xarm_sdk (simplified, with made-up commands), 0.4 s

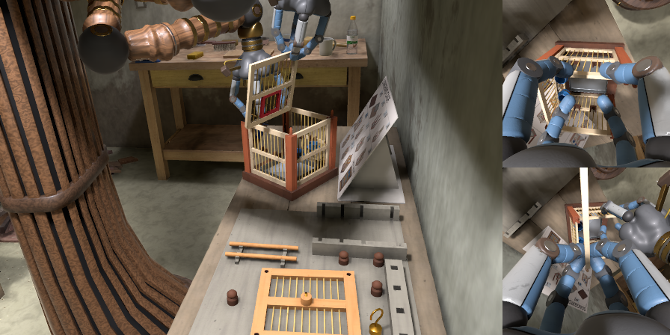R 598 -9 446, -21 18 -96, 0 98 18, 5, tips 0 -12 176, 13 2 177, 4 13 177, -10 -1 176. L 500 97 256, 8 -8 -99, -100 -4 -8, 60, tips 0 40 179, 39 0 179, 0 -40 179, -40 0 179. Camera 584 -1123 673, -9 89 -44, 100 7 -7
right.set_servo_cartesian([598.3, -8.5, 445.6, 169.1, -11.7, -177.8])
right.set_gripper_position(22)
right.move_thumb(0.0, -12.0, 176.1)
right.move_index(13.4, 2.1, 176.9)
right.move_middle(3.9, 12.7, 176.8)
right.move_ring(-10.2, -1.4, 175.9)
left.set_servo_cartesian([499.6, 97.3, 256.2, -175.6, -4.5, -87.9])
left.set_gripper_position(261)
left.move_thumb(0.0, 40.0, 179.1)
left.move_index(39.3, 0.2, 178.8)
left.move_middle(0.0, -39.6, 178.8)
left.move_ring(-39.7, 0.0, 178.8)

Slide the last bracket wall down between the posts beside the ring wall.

right.set_servo_cartesian([598.3, -8.5, 445.9, 169.2, -11.8, -177.8])
right.set_gripper_position(0)
right.move_thumb(4.0, 17.0, 153.2)
right.move_index(-27.6, -15.8, 139.9)
right.move_middle(-9.1, -27.3, 142.8)
right.move_ring(20.8, 14.5, 150.9)
left.set_servo_cartesian([496.5, 85.6, 294.8, -175.7, -4.5, -87.9])
left.set_gripper_position(263)
left.move_thumb(0.0, 39.9, 179.0)
left.move_index(39.1, 0.0, 179.2)
left.move_middle(0.3, -40.4, 179.1)
left.move_ring(-40.3, 0.0, 179.0)
